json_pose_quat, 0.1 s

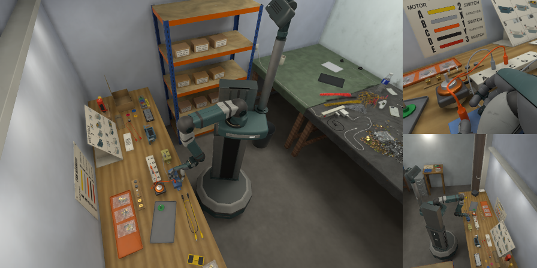R 346 -373 45, 79 -21 -58, -24 -97 2, 14, tips 18 27 107, 18 68 108, 6 44 74. Base. Camera 1029 -130 1311, -66 -6 -75, -9 100 0
{"arm": {"position": [0.346, -0.373, 0.045], "rotation": [0.063, 0.882, -0.103, 0.455], "gripper": 0.014, "thumb": [0.018, 0.027, 0.107], "index": [0.018, 0.068, 0.108], "middle": [0.006, 0.044, 0.074]}, "base": [0.000, 0.000, 0.000]}

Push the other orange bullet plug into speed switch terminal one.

{"arm": {"position": [0.344, -0.371, 0.048], "rotation": [0.057, 0.884, -0.109, 0.450], "thumb": [0.018, 0.026, 0.107]}}
